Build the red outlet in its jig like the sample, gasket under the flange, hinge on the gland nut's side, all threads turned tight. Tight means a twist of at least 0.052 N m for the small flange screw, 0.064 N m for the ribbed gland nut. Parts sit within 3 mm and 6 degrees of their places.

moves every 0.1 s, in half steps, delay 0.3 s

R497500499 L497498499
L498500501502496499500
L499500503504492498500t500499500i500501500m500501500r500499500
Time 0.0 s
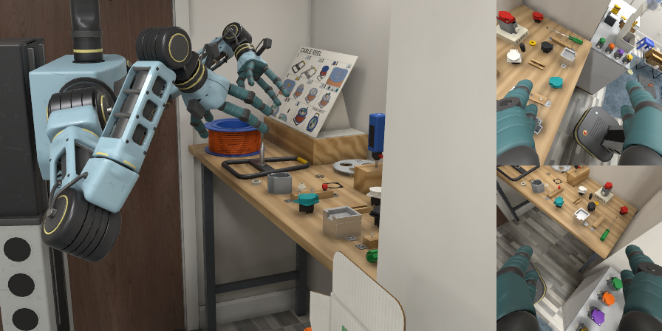C517 R494566529549566557584481450111t519434631i519566631m481566631r481434631e437592464 L511574664534560428428468439112t519566631i519434631m481434631r481566631e429584706

L499504507508482498500t500488500i500512500m500512500r500488500
L502510513512470496500
L505522518517456498500t500489500i500511500m500511500r500489500
L506536521519446497500t500489500i500511500m500511500r500489500
L508554525522440500500t500490500i500511500m500511500r500489500
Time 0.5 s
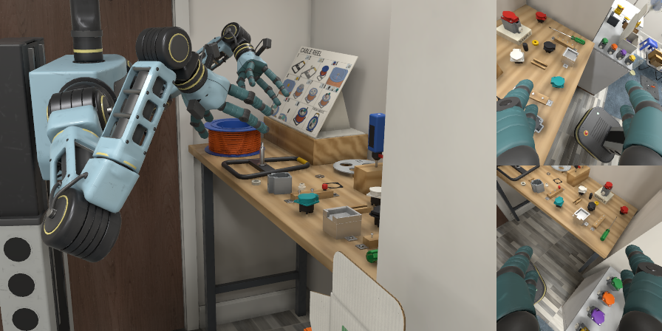C517 R494566529548566557585481450111t519434631i519566631m481566631r481434631e437592464 L511575664537561430430469436111t519563631i519436631m481436631r481564631e428584707

L509570527524438499500i500511501m500511501r500489501
L510588529523438502500i500503500m500503500r500497500
L512604528523440502500t500495500i500507500m500507500r500493500
L511616526522442504500t500485499i500521498m500521498r500479498
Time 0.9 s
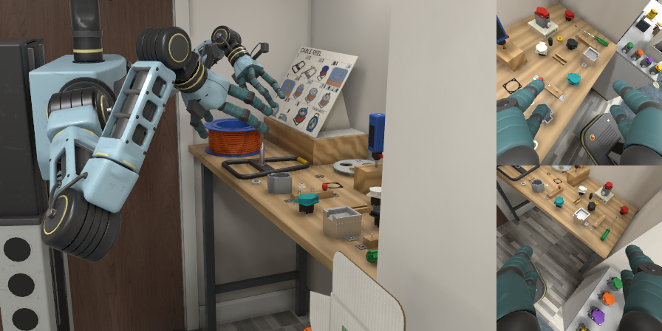C517 R493566529548566557585481450111t519434631i519566631m481566631r481434631e437592464 L513580668553567447448476418081t519548631i519451631m481451631r481549631e421586707

L509624522521446505500t500496500i500506500m500506500r500494500
L507628519517452507500t500504499i500496499m500496499r500504499e479526486
L506632517515456508500t500509500i500489500m500489500r500511500
L505630515514462506500
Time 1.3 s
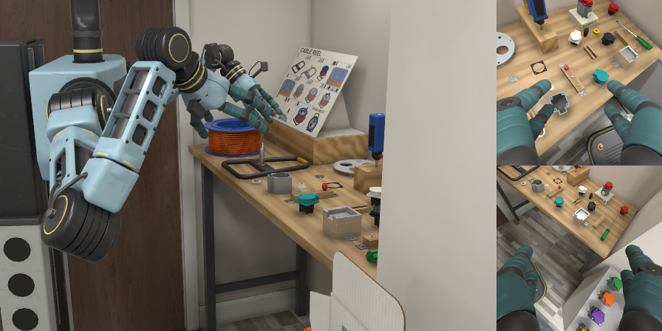C517 R493566529548566557585481450111t519434631i519566631m481566631r481434631e437592464 L515595673564572475478487403063t519540631i519460632m481460632r481540632e415591705

L504624512513466507500
L502604508510472506500
L501578506507480505500
L499548503
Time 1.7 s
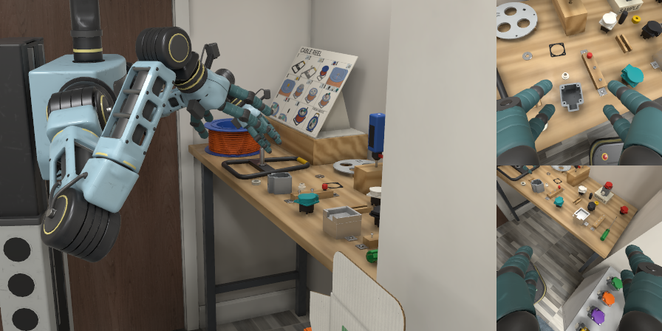C517 R493566529548566557585481450111t519434631i519566631m481566631r481434631e437592465 L516612676565576495500494400068t519543631i519459631m481459631r481541631e412595703

L499526503503494501500
L498510501
hold
hold
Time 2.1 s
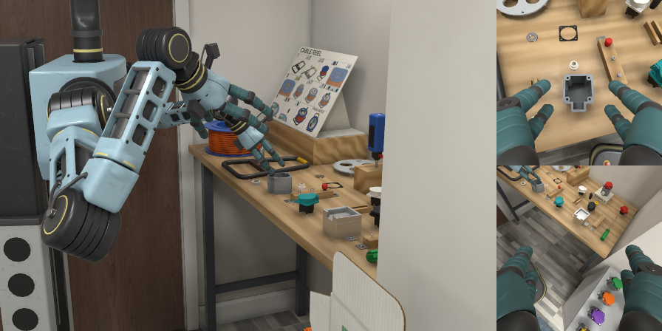C517 R494566529548566557585481450111t519434631i519566631m481566631r481434631e437592465 L517629678562578509515499401071t519544631i519457631m481457631r481543631e413599701

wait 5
L503504501
L511512504
L521526505
L528538506
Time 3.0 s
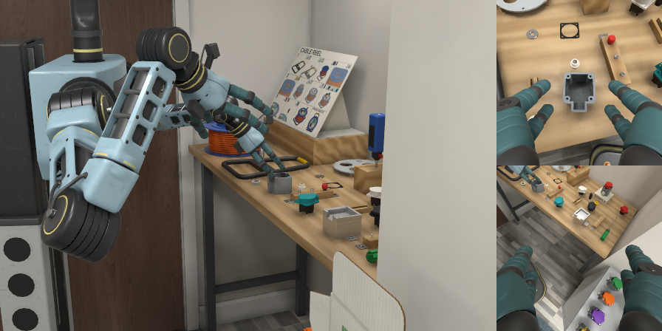C517 R493566529548566557585481450111t519434631i519566631m481566631r481434631e437592465 L517630678562578510516500401071t519544631i519457631m481457631r481543631e413599701

L525544505
L518546504t500494500i500505500m500505500r500495500
L510540502t500488500i500511500m500511500r500489500
L503530501t500488500i500511500m500511500r500489500
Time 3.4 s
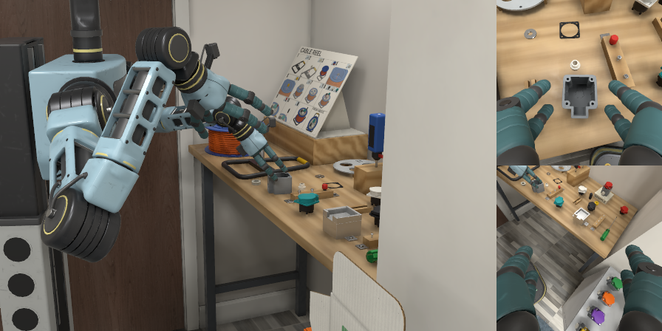C517 R493566529548566557585481450111t519434631i519566631m481566631r481434631e437592465 L520633679562578510516500401071t519544631i519457631m481457631r481543631e415600700

Lt500497500i500504500m500504500r500496500
Lt500488498i500518497m500518497r500482497
Lt500480495i500530491m500530491r500470491
Lt500479495i500530491m500530491r500470491
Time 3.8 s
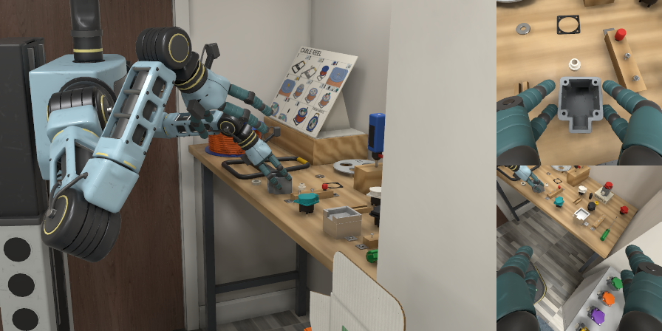C517 R493566529548566557585481450111t519434631i519566631m481566631r481434631e437592465 L522640679562578510516500401054t519534631i519464631m481464631r481536631e416603698

Lt500484496i500525493m500525493r500475493
Lt500487498i500522495m500521495r500479495
Lt500489498i500519496m500518496r500482496
Lt500490498i500517496m500516496r500484496
Li500515497m500515497r500485497
Lt500491498m500514497r500486497
Li500514497
hold
Lt500491499
L498494501
L498488501
L498470501
L499450498e510492506
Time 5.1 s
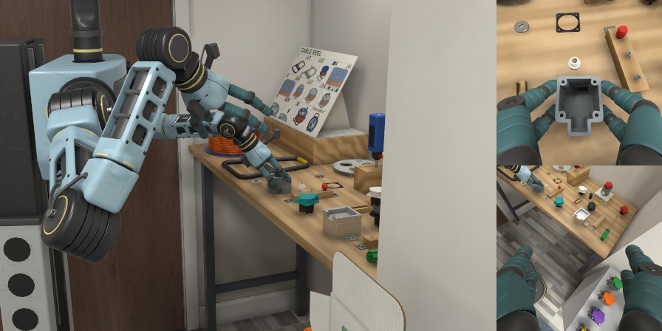C517 R493566529548566557585481450111t519434631i519566631m481566631r481434631e437592465 L522641679562578510516500401048t519532630i519468631m481468631r481532631e416603698

L499432498
L499424498
L498434501
L498448501
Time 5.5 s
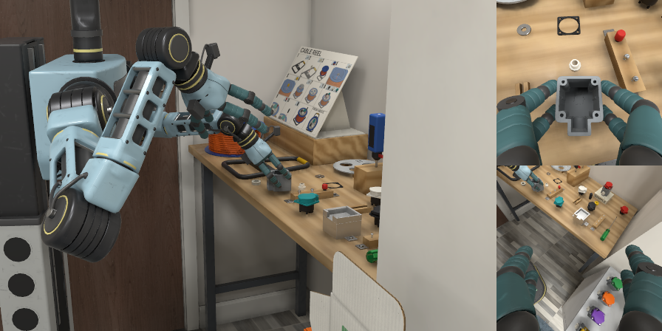C517 R494566529548566557585481450111t519434631i519566631m481566631r481434631e437592465 L522637679562578510516500401048t519532631i519468631m481468631r481532631e416602699

L498470501
L498482501
hold
L497496499
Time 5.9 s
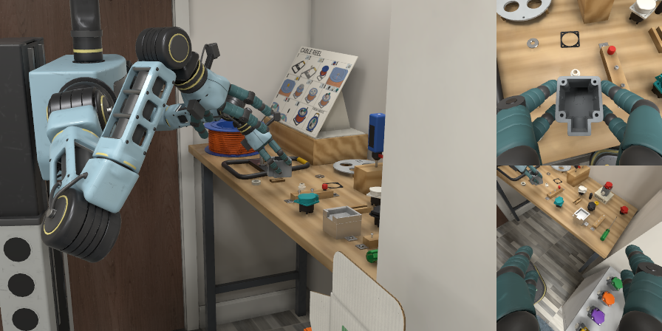C517 R493566529548566557585481450111t519434631i519566631m481566631r481434631e437592464 L522627679562578510516500401048t519532631i519468631m481468631r481532631e418600700

hold
hold
B501500500
B507503500
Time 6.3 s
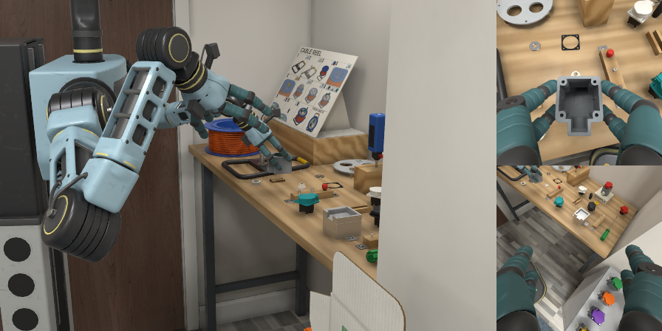C517 R493566529548566557585481450111t519434631i519566631m481566631r481434631e437592464 L522625679562578510516500401048t519532631i519468631m481468631r481532631e419599701

B519508500
B533514500
B544519500
B552522500
B555523500
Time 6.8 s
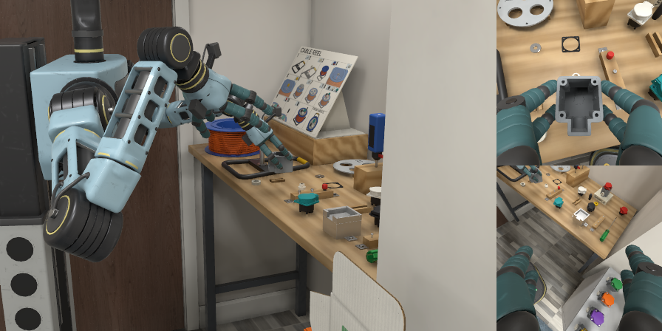C517 R495566529549566557584481450111t519434631i519566631m481566631r481434631e440592466 L524624680563577511516500401048t519532631i519468631m481468631r481532631e422599702

B554523500
B549521500
L495496498500500500500 B540517500
B529511500
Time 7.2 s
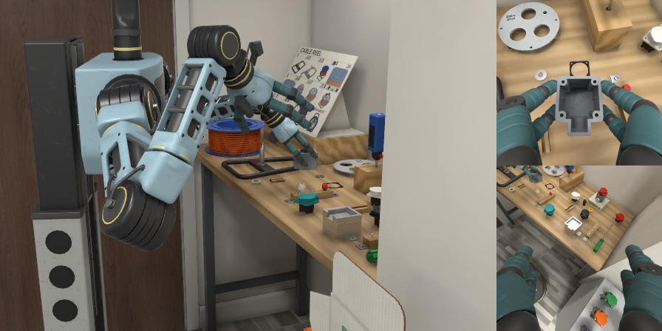C517 R516566540548566557585481450111t519434631i519566631m481566631r481434631e459592476 L545626690562578510516500401048t519532631i519468631m481468631r481532631e441599712

B515506500
hold
hold
hold
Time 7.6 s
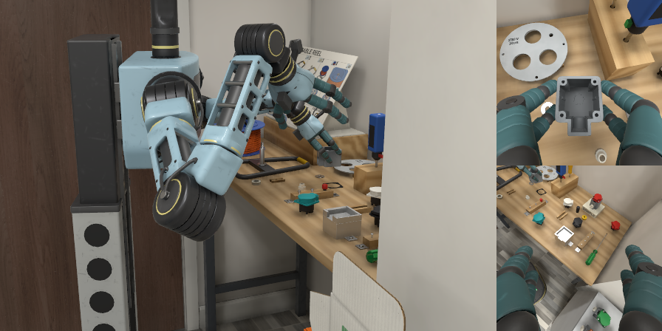C517 R533566549548567557585481450111t519434631i519566631m481566631r481434631e476592484 L562626699562578510516500401048t519532631i519468631m481468631r481532631e457599720

hold
hold
hold
hold
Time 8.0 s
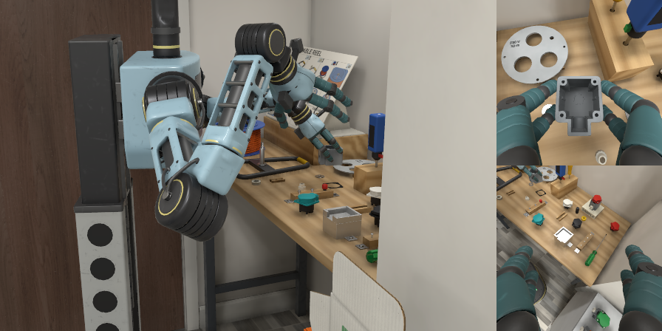C517 R532566548549566557584481450111t519434631i519566631m481566631r481434631e477592484 L561625699562578510516500401048t519532631i519468631m481468631r481532631e458599721

hold
hold
hold
L498490492
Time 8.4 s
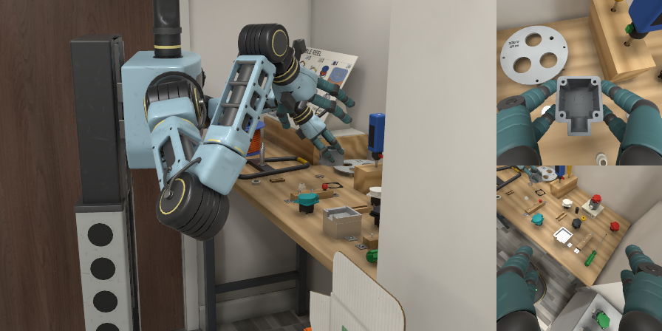C517 R533566549548566557585481450111t519434631i519566631m481566631r481434631e477592484 L562625699562578510516500401048t519532631i519468631m481468631r481532631e459599721

L497480481500498500500
L494466458500494500500
L493456434500492500500
L492454403500492500500
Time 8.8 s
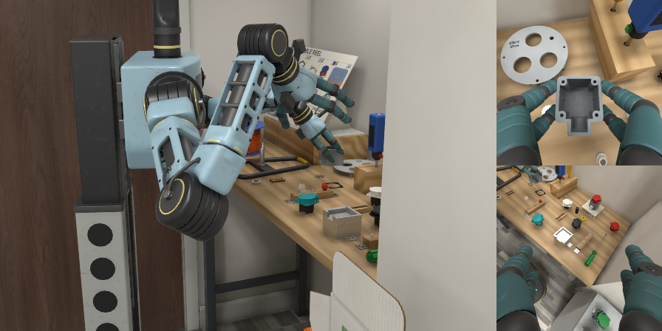C517 R533566549548566557585481450111t519434631i519566631m481566631r481434631e477592484 L562625699562578510516500401048t519532631i519468631m481468631r481532631e459599721

L491456384500492500500e579536456
L489462367500492500500e591532449
L488468361e599516452
L488476356499494498500e607494455
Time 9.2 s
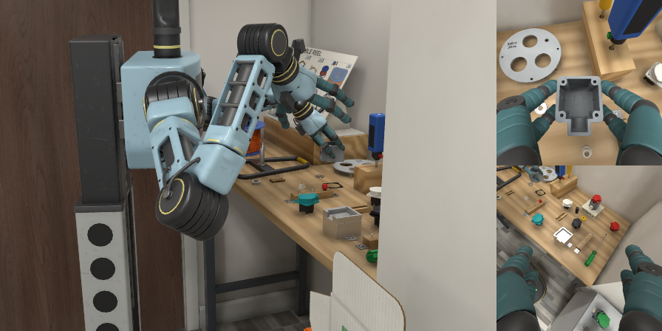C517 R533566549549566557584481450111t519434631i519566631m481566631r481434631e477592484 L562620691561578512520500402048t519532631i519468631m481468631r481532631e464601719

L488482356499494498500e611482453
L487488354e615474444
L487490354500496500500e615468435
L487494354500496500500e614460424
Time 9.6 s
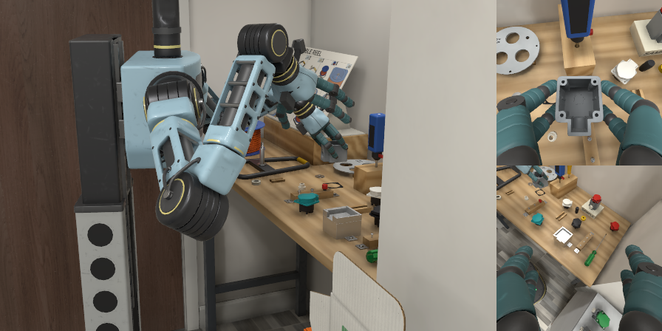C517 R533566549548566557584481450111t519434631i519566631m481566631r481434631e477592484 L560615670561578515524500403048t519532631i519468631m481468631r481532631e479604712

L488498356500494500500e610454415
L486502357e602448406
L486504357498494501500e594442399
L487510359498494501500e584438392
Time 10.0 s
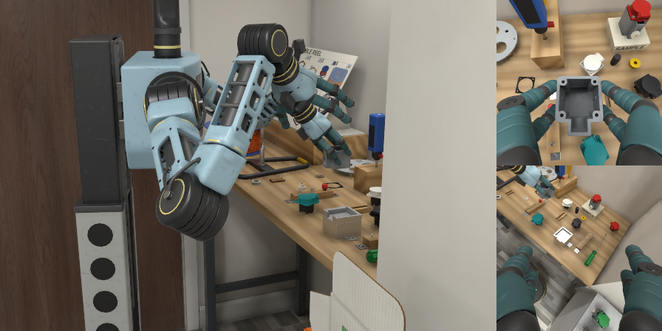C517 R533566549548566557584481450111t519434631i519566631m481566631r481434631e477592484 L559613650561577517526500404048t519532631i519468631m481468631r481532631e496600702

L487514363498494501500e573436387
L488522374498494501500e558440388
L489528389498492501500e542446398
L491528415e527458417
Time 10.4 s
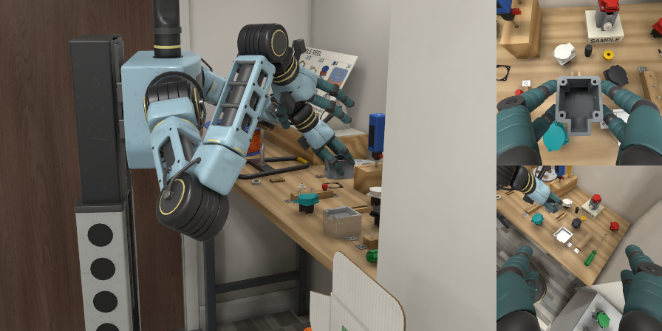C517 R533566548549566557584481450111t519434631i519566631m481566631r481434631e477592484 L558614625560577519530500405048t519532631i519468631m481468631r481532631e512592687

L493524441497494499500e515474441
hold
L495508487
hold
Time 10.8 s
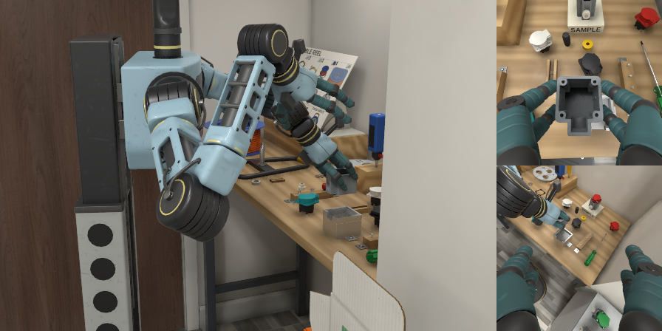C517 R533566548548566557584481450111t519434631i519566631m481566631r481434631e477591484 L556617609559577522534501406048t519532631i519468631m481468631r481532631e520583671

hold
hold
hold
L498500496
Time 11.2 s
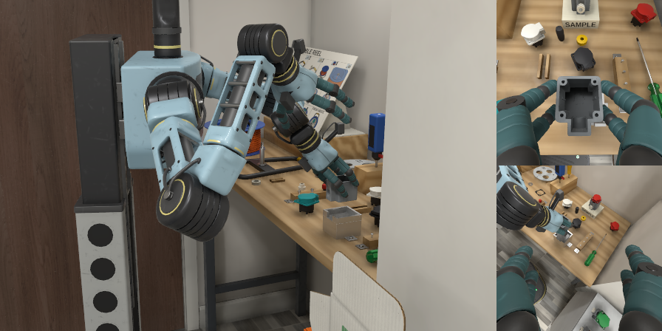C517 R533566548548566557585481450111t519434631i519566631m481566631r481434631e477592484 L556620603559577523536500407048t519532631i519468631m481468631r481532631e521581667

L495504491e504490489
L495512482501500502500e507478479
L494520479e509470473
L495528480e506478472
L495530485e503484480
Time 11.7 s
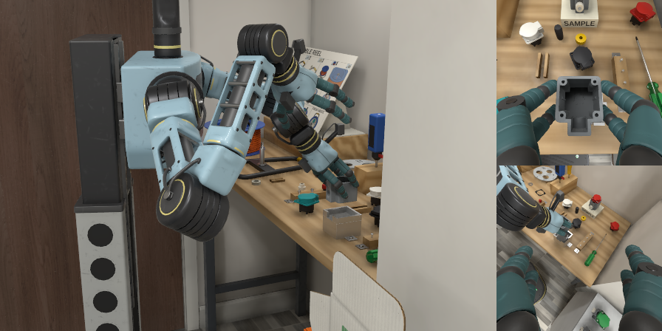C517 R533566548548566557585481450111t519434631i519566631m481566631r481434631e477592484 L556621602559578522536500407048t519532631i519468631m481468631r481532631e521581666

L496530493e503488487
L498524496e503488492
L498518501e503488492
L498512501e503486496
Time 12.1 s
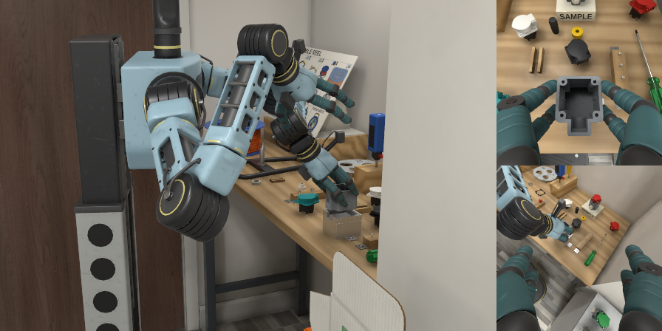C517 R533566548548566557585481450111t519434631i519566631m481566631r481434631e477592484 L555624599559578523536501407048t519532631i519468631m481468631r481532631e522578663

hold
hold
L496500502
hold
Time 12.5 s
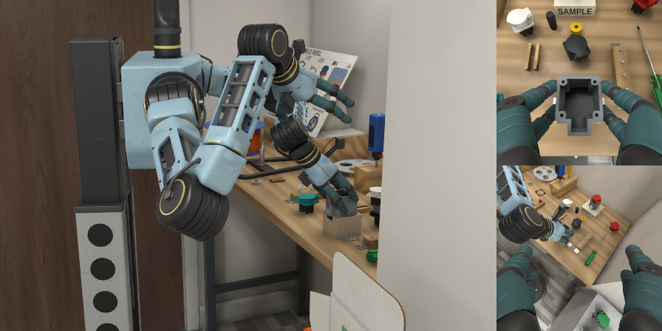C517 R533566548548566557585481450111t519434631i519566631m481566631r481434631e477592484 L555628598559578523536501407048t519532631i519468631m481468631r481532631e522576662

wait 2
L498500501
L496504502e502490495
L496508502e503486492
L496510502e504480494
L498510501
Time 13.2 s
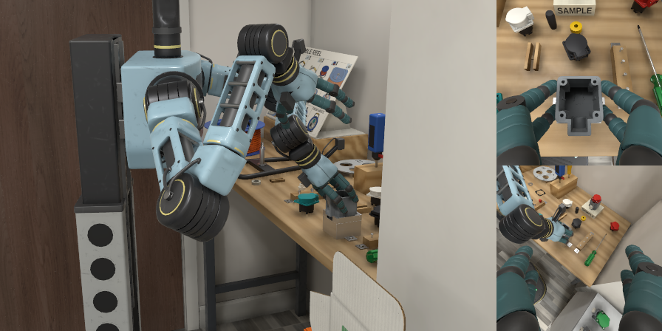C517 R533566548548566557585481450111t519434631i519566631m481566631r481434631e477592484 L555628598559578523536500407048t519532631i519468631m481468631r481532631e522575662

L498508501500500500500t500493499i500511498m500510498r500490498
Lt500498500i500504500m500503500r500497500
Lt500501500i500499500m500499500r500501500
Lt500503500i500497500m500497500r500503500
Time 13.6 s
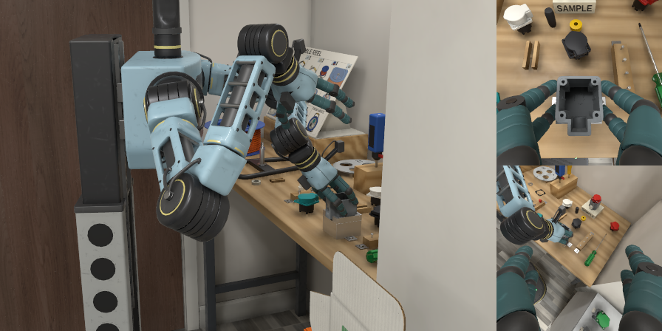C517 R533566548548566557585481450111t519434631i519566631m481566631r481434631e477592484 L555630598559578523536500407048t519532631i519468631m481468631r481532631e523573661

Lt500505500i500495500m500495500r500505500
Lt500512500i500488500m500488500r500512500
Lt500510500i500491500m500490500r500510500
Lm500493500r500507500
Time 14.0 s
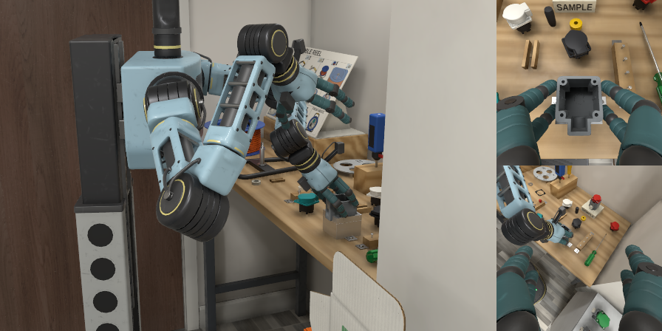C517 R533566548548566557585481450111t519434631i519566631m481566631r481434631e477592484 L555630598559578523536501407053t519534631i519465631m481466631r481534631e523573661

Lt500502500m500498500
hold
hold
hold
hold
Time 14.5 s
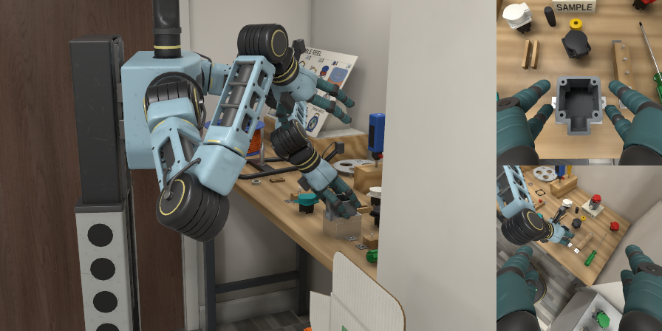C517 R533566548548566557585481450111t519434631i519566631m481566631r481434631e477592484 L555630598559578523536501407072t519544631i519456631m481456631r481544631e523573661

hold
L496492502
L494482501
L488462499
L482448496e504468494
L479446495e504452491
L479452495
L485468496
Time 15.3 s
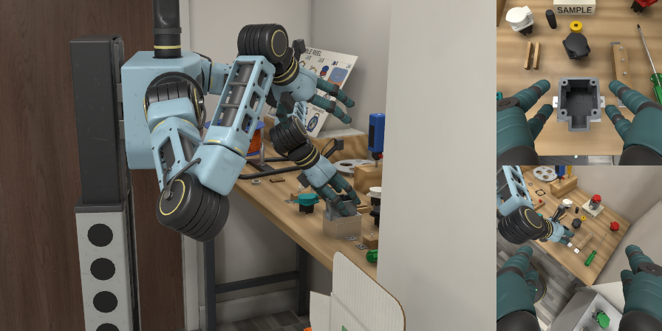C517 R533566548548566557585481450111t519434631i519566631m481566631r481434631e477592484 L555627598559578523536501407072t519544631i519456631m481456631r481544631e523572661

hold
hold
hold
hold
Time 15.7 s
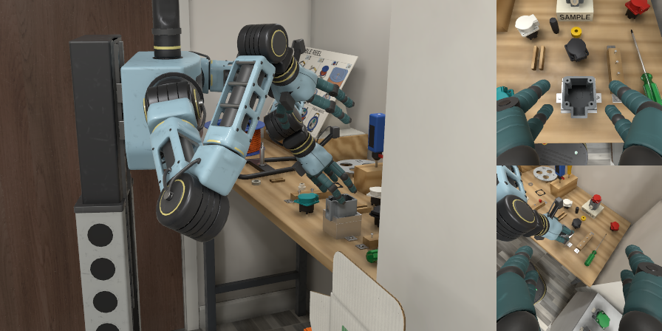C517 R533566548548566557585481450111t519434631i519566631m481566631r481434631e477592484 L552621597559578523535500407072t519544631i519456631m481456631r481544631e524566660

Lt500501500i500499500m500499500r500501500
Lt500506501i500493501m500493501r500507501
Lt500514501i500486501m500486501r500514501
Lt500518500i500481500m500481500r500519500
Li500484499m500484499r500516499
Lt500509499
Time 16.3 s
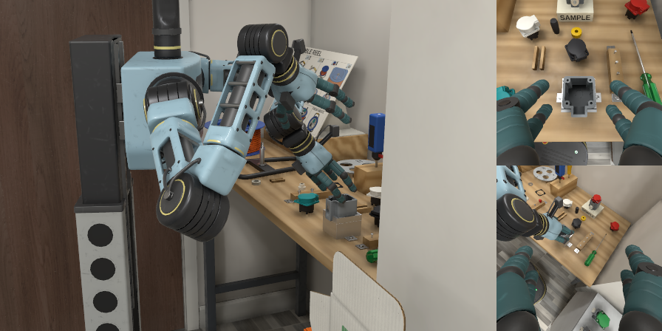C517 R533566548548566557585481450111t519434631i519566631m481566631r481434631e477591484 L552620597559578523536501407079t519548631i519453632m481453632r481547632e524565660

Lm500495499
Li500498500
hold
L497498504500496500500t500488500i500512500m500512500r500488500
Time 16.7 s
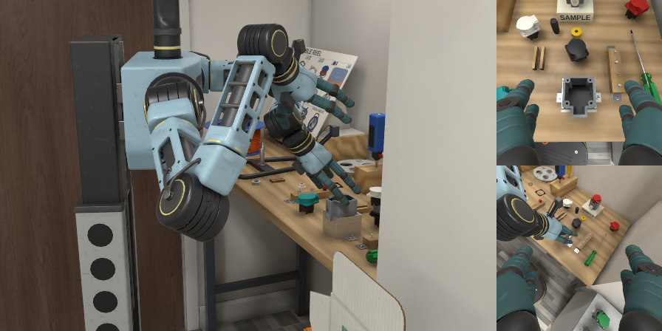C517 R533566548548566557585481450111t519434631i519566631m481566631r481434631e477591484 L552620597559578523536501407112t519565631i519435631m481435631r481565631e524565660

L498494505499490503500i500512500e500492496
L499490512496478506500t500488500i500511500m500512500r500488500e501478493
L501484520494464510500t500489500i500510500m500511500r500489500e499462489
L502480535491448513500t500488497i500511500m500511499r500489499e498446492
L504476552489436514500t500489493i500511497m500511495r500489495e497440504
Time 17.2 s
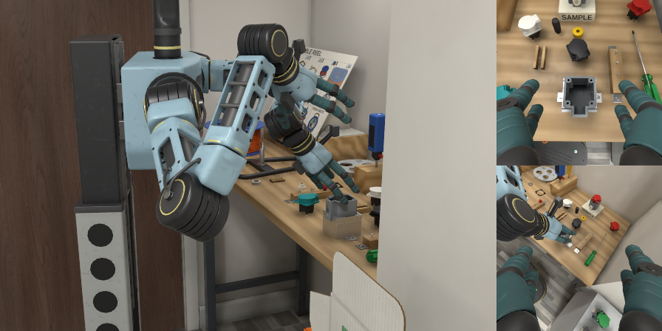C517 R533566548548566557585481450111t519434631i519566631m481566631r481434631e477591484 L552620597557578524538501408096t519555631i519444632m481444631r481556631e524565660

L505474572486428516500t500486485i500510491m500511488r500489488e497442524
L506476591484426517500t500485483i500513485m500517482r500483482e496450549
L506482609483424515500t500487486i500515483m500515484r500486484e493458571
L507488624482424513500t500491491i500513486m500512488r500488488
